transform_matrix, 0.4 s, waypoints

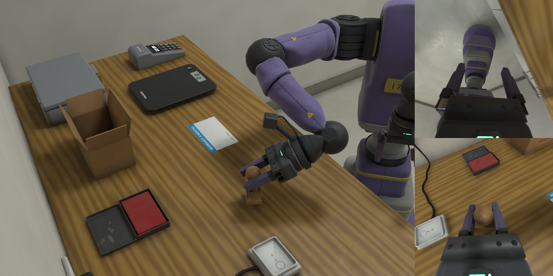R 434 -315 75, 35 -82 -45, -92 -39 0, 30. L 277 -23 47, 0 0 -100, 0 -100 0, 68. Camera 1035 -188 687, -73 -25 -63, -28 96 -6
right matrix: 0.175 -0.921 0.349 0.434 -0.411 -0.390 -0.824 -0.315 0.895 0.001 -0.447 0.075; gripper: 0.030
left matrix: 1.000 0.001 -0.002 0.277 0.001 -1.000 0.002 -0.023 -0.002 -0.002 -1.000 0.047; gripper: 0.068

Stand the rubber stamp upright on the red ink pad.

right matrix: 0.294 -0.735 0.611 0.491 -0.325 -0.678 -0.659 -0.441 0.899 -0.004 -0.439 0.099; gripper: 0.000
left matrix: 1.000 0.001 -0.002 0.276 0.001 -1.000 0.000 -0.023 -0.002 0.000 -1.000 0.047
